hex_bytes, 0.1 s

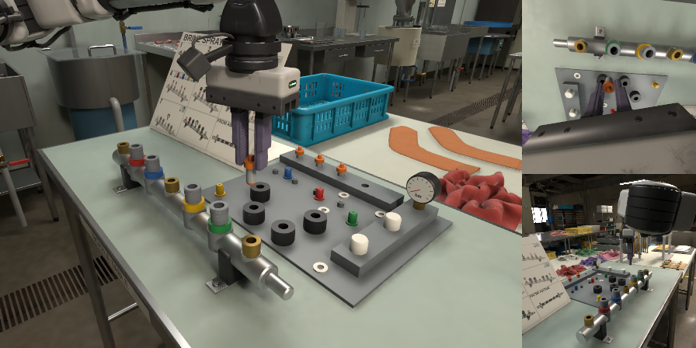R -11 192 435, -1 100 1, -85 -1 53, 20. Base. Camera 351, 0 45 89, 100 -1 0

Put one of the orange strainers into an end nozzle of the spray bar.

88583A7F6800800800DFD800800800
